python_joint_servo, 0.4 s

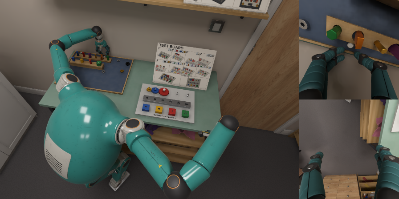R joints 104 141 -69 109 115 -99 -30, 272 -555 1013, 0 0 -100, 89 46 0, 126, tips 0 -75 146, 12 74 147, -12 74 147. L joints 83 90 -54 83 -92 80 147, 570 500 855, 18 8 -98, -67 74 -6, 23, tips 0 21 146, 12 -19 147, -12 -19 146. Torso joints 372. Base. Camera -187 -487 1824, 50 33 -80, 60 -80 5
right.servo_j([1.820, 2.454, -1.212, 1.900, 2.014, -1.720, -0.523])
right.gripper.move(0.126)
right.move_thumb(0.000, -0.075, 0.146)
right.move_index(0.012, 0.074, 0.147)
right.move_middle(-0.012, 0.074, 0.147)
left.servo_j([1.442, 1.576, -0.936, 1.441, -1.606, 1.397, 2.567])
left.gripper.move(0.023)
left.move_thumb(0.000, 0.021, 0.146)
left.move_index(0.012, -0.019, 0.147)
left.move_middle(-0.012, -0.019, 0.146)
torso.move(0.372)
base.move(0.000, 0.000, 0.000)

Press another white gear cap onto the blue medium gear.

left.servo_j([1.437, 1.575, -0.938, 1.442, -1.608, 1.390, 2.569])
left.move_index(0.012, -0.020, 0.146)
